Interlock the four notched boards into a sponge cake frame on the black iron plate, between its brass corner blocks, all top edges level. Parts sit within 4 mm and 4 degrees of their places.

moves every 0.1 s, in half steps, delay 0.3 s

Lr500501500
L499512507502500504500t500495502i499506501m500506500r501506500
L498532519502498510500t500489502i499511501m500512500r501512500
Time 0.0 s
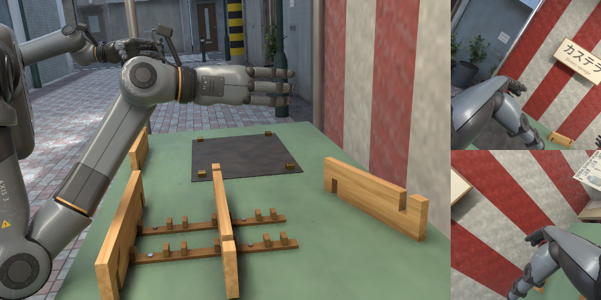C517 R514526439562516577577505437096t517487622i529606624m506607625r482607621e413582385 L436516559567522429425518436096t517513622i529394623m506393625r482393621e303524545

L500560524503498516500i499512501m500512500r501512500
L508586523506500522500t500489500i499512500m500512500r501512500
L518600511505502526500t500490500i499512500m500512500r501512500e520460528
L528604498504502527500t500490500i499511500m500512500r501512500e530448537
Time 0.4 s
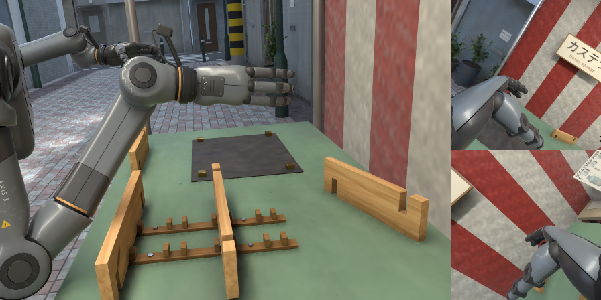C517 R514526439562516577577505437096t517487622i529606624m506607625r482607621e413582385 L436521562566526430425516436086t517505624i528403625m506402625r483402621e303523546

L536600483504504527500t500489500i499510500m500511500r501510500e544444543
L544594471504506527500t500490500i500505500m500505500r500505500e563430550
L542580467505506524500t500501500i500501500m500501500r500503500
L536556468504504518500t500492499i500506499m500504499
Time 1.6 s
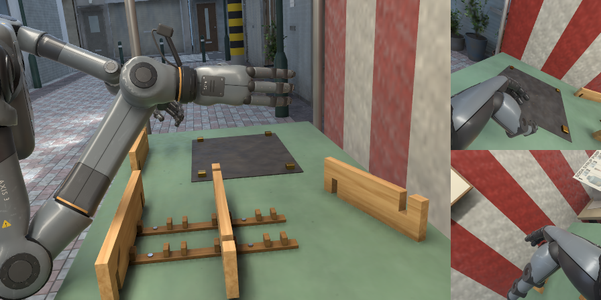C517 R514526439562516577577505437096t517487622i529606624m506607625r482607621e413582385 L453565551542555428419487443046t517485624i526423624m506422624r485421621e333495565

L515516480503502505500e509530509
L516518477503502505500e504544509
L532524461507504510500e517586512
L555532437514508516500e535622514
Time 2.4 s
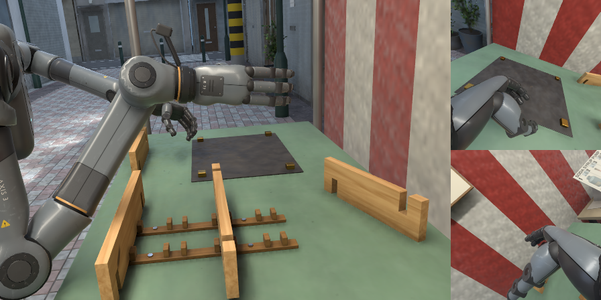C517 R514526440562516577577505437096t517487622i529606624m506607625r482607621e413582385 L465574536529567432418482447046t517485624i526422624m506422624r485421621e341514570

L558486401532506507500
L553476400532504503500e621534470
L546464399532500498500e618520465
L539456398534500493500e617512457
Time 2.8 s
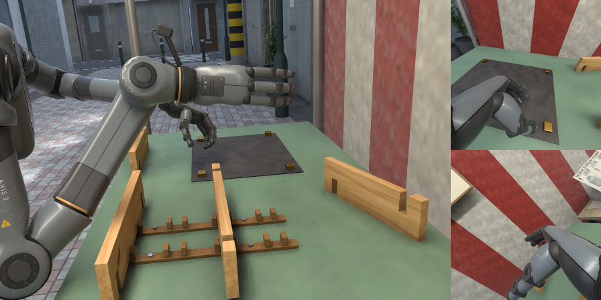C517 R514526439562516577577505437096t517487622i529606624m506607625r482607621e413582385 L479576516519581445417484447046t517485624i526422624m506422624r485421621e362536568

L528452403534498488500e608504452
L521450411531496486500e597496448
L512460431523498487500e571494458
L505474454514498491500e546494470
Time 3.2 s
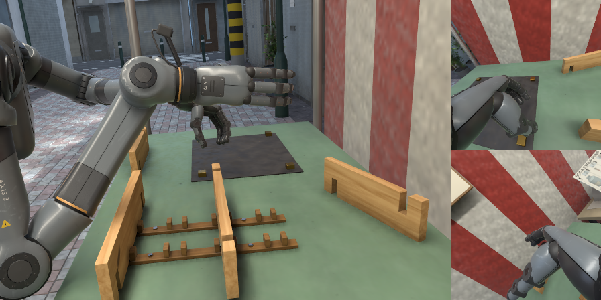C517 R514526439562516577577505437096t517487622i529606624m506607625r482607621e413582385 L488569495521592467416499446046t517485624i526422624m506422624r485421621e388541560

L501488478506498495500
hold
L500500500
hold
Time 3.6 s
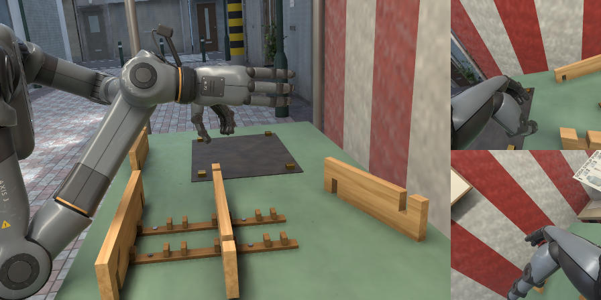C517 R514526439562516577577505437096t517487622i529606624m506607625r482607621e413582385 L491561482529594482418514445046t517485624i526422624m506422624r485421621e404540551

hold
B499500494
B498500481
R499500498 B497500464
R499500494 L500498496 B496500449
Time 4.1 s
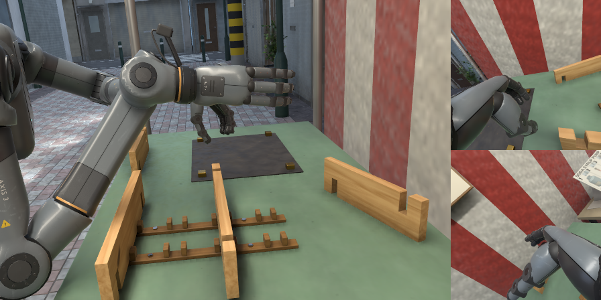C517 R514526439562516577577505437096t517487622i529606624m506607625r482607621e413582385 L491561482529594482418515444046t517485624i526422624m506422624r485421621e405540550

B495500438
L500500496 B494500431
B494500428
L500498500500502500500 B494500428
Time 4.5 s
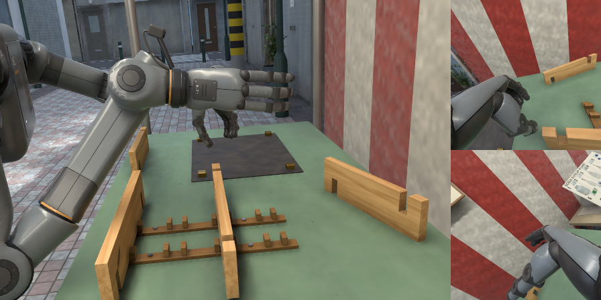C517 R512526425569516571571505430096t517487622i529606624m506607625r482607621e406582380 L493561470528594479413515452046t517485624i526422624m506422624r485421621e413540546

L500498500 B494500432
B495500440
L498500501 B496500452
B497500466
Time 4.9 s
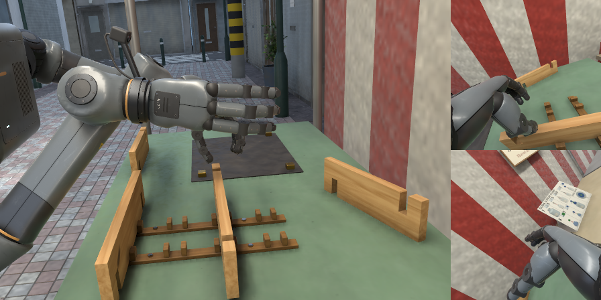C517 R503526394582516555555505417096t517487622i529606624m506607625r482607621e390582372 L494561442522594474405515472046t517485624i526422624m506422624r485421621e432540533

B498500482
R502498504 L502500504
R503500505 L503500505500498500500
R502500504
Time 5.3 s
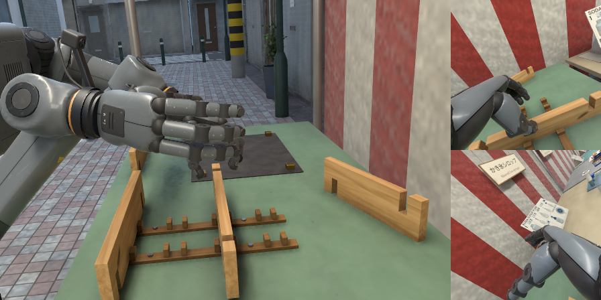C517 R493526373589516542542505409096t517487622i529606623m506607625r482607621e378582368 L491561422518594471402515487046t517485624i526422624m506422624r485421621e444540521

hold
hold
hold
L505516502t500495500i500504500m500505500r500505500
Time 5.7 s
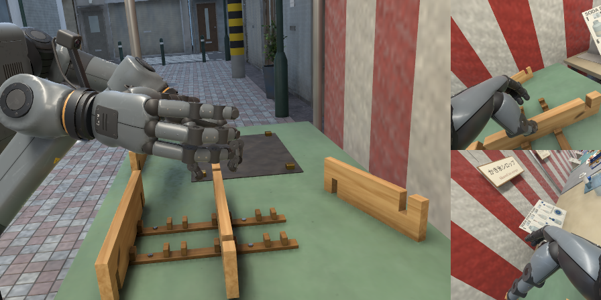C517 R492526373590516541541505409096t517487622i529606623m506607625r482607621e377582369 L491561421518594471402515487046t517485624i526422624m506422624r485421621e444540520

L510534502
L510542502t500495500i500505500m500505500r500505500
L508542503t500495500i500504500m500505500r500505500
L505544502t500496500i500504500m500505500r500505500
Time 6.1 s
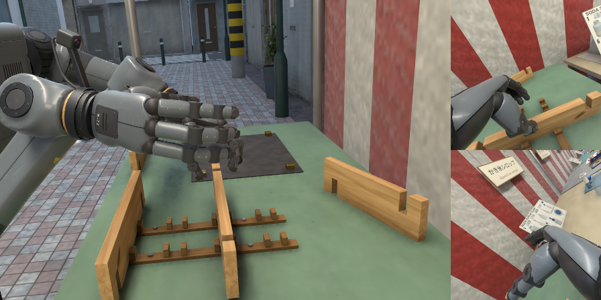C517 R492526373590516541541505409096t517487622i529606623m506607625r482607621e377582369 L491562421518594471402515487045t517484624i526423624m506423624r485423621e444540521

L503548501t500496500i500504500m500505500r500505500
L500544500t500495500i500504500m500505500r500505500e493510503
L499536498t500495500i500504500m500505500r500505500
L498528501t500495500i500504500m500505500r500505500
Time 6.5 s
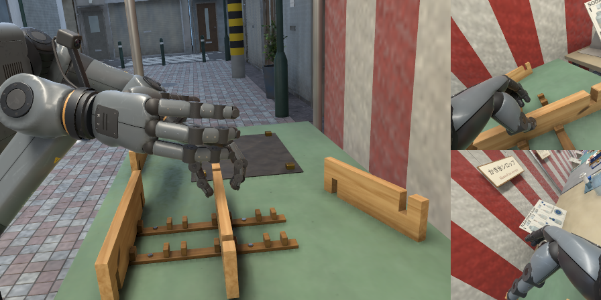C517 R492526373590516541541505409096t517487622i529606623m506607625r482607621e377582369 L493572422518594471402515487032t517478624i526429624m506430624r485429621e441544521

L498518501t500501500i500504500m500505500r500505500
Li500504500m500505500r500505500
L500502500i500504500m500505500r500505500
Li500504500m500505500r500506500
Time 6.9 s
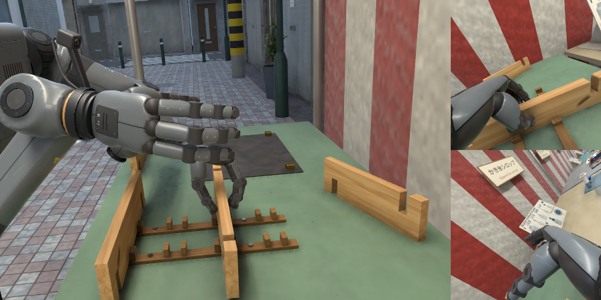C517 R492526373590516541541505409096t517487622i529606623m506607625r482607621e377582369 L493580422518594471402515487021t517473624i525434624m506436625r486436621e440546522

Li500504500m500505500r501506500
Li500504500m500501500r500500499
Li500505500
Li500505500m500499499
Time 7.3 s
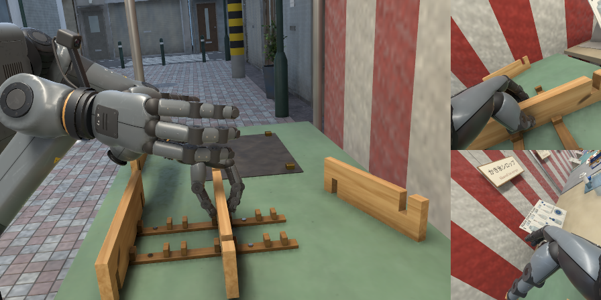C517 R492526373590516541541505409096t517487622i529606623m506607625r482607621e377582369 L493581422518594471402515487018t517475624i525439625m506442625r486441621e440547522

Li500505500
L500496500t500488498i500504499m500503499
L500478500t502474493i499511495m500507498r500502500
L502458504t504463486i499517491m500510496r500503499
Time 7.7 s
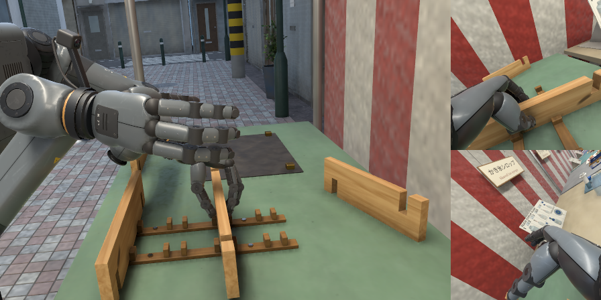C517 R492526373590516541541505409096t517487622i529606623m506607625r482607621e377582369 L493581422518594471402515487017t517476624i524443625m506442625r486441621e440547522

L507440521t505463484i498519490m500511495r500505498e507472521
L514432544500502500500t505463484i498521490m500513494
L521450574i498522490
L525476596
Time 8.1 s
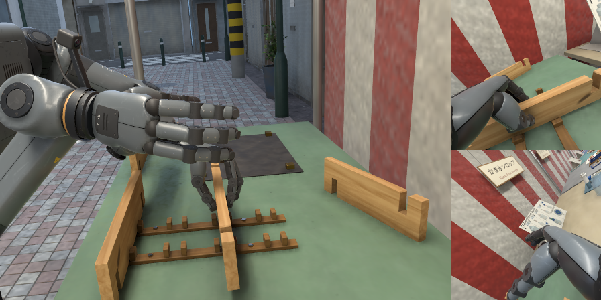C517 R492526372590516541541505409096t517487622i529606623m506607625r482607621e377582369 L493577422518594471402515487012t516472624i524444625m506443625r486441621e440546522

L529492606m500513494e455468583
L529496606501502502500e452460577
L528498604e447460571
L528498604e445460563
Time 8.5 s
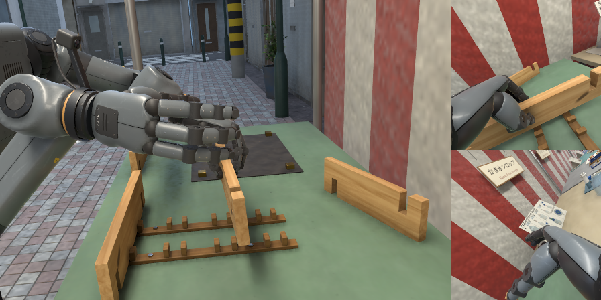C517 R492526372590516541541505409096t517487622i529606623m506607625r482607621e377582369 L497567437518594471402515488012t517472624i524444625m506443625r486442620e437539534

L529498606e446456556
L529500606501500502500e449454548
L531500605e452454540
L531498605e452452535
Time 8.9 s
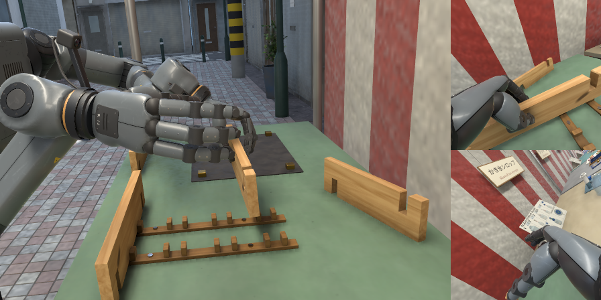C517 R492526373590516541541505409096t517487622i529606623m506607625r482607621e377582369 L504566459517594471402514489012t517472624i524444625m506443625r486442620e425531550

L529496606500502500500
L529498606
L529498606499500503500
L529500606
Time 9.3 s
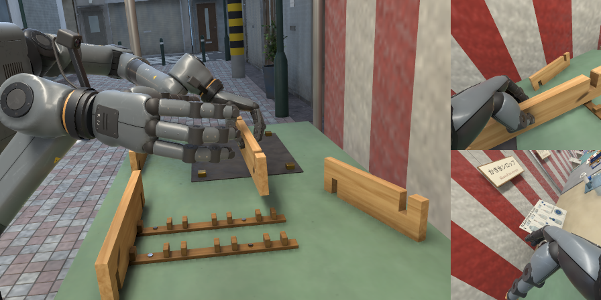C517 R492526373590516541541505409096t517487622i529606623m506607625r482607621e377582369 L510566482516594471401513489012t517472624i524444625m506443625r486442620e414520559

L528498604
L528498604500502500500
L529498606
L529498606501500502500
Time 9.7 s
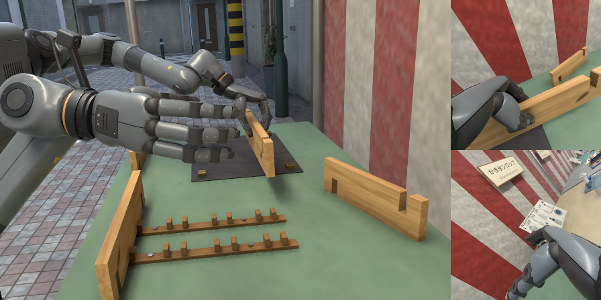C517 R492526373590516541541505409096t517487622i529606623m506607625r482607621e377582369 L517566505514594470401512490012t517472624i524444625m506443625r486443620e407512563

L528498604
L529502601503502501500
L526516594
L522532580t505463484r500503499
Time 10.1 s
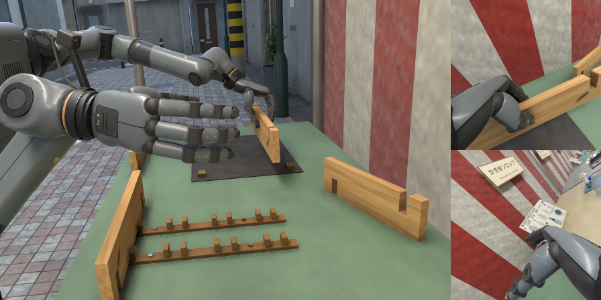C517 R492526373590516541541505409096t517487622i529606623m506607625r482607621e377582369 L523566528514594469401511491012t517472624i524444625m506444625r486443620e406508563

L511540548e519522493
L503538516500500500500e515512495
L501520502
L499502498
